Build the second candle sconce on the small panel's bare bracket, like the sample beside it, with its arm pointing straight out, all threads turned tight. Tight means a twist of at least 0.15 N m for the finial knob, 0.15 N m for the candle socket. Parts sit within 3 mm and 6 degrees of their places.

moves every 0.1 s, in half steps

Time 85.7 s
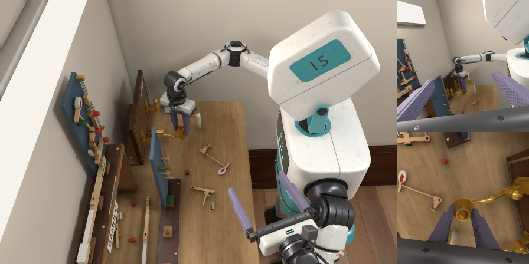C550 R465789492499600500406499535038e521733540 L524702374465507593594505535128e553772304

R500500500499390498500
R500500500499390498500
R500500500500390500500
R500500500500390500500
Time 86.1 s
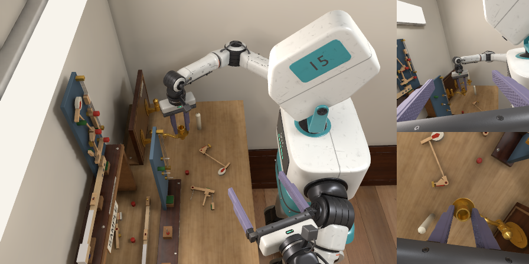C550 R465789492500600500411500455038e521733540 L524702374465507593594505535128e553772304

R500500500500390500500
R500500500500390500500e501490502
R502500499500390500500
R502498499500390500500
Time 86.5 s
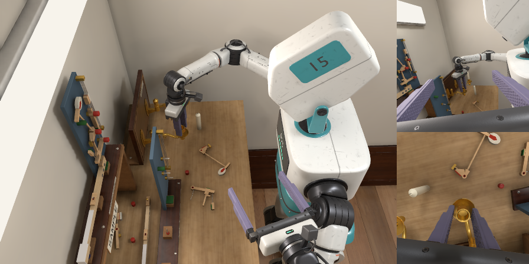C550 R465789491500600500473500404038e521732541 L524702374465507593594505535128e553772303

R500500500500390500500
R500502500500390500500
R500500500500398500462
R500500500500434500500
